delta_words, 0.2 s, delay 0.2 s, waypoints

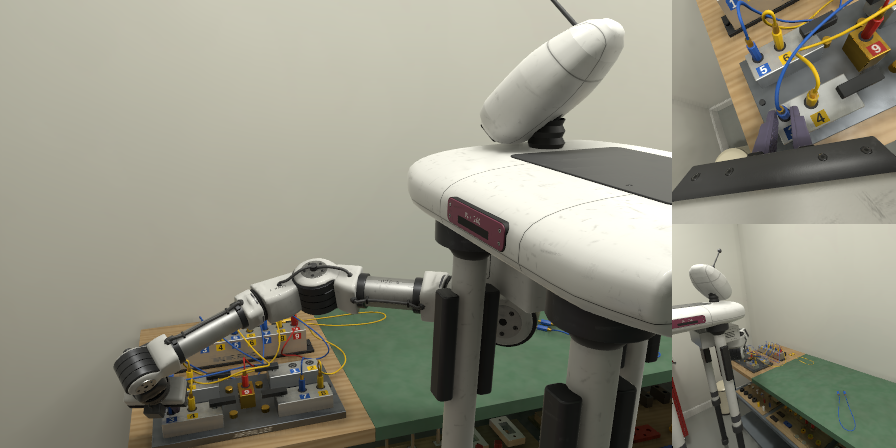R -362 701 1033, -1 77 64, 100 0 1, 18. Base. Camera 774, -1 29 96, 100 2 0

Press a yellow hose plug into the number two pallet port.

R right 1 up 7 near 5 tipaway 0 open 7 B500500500
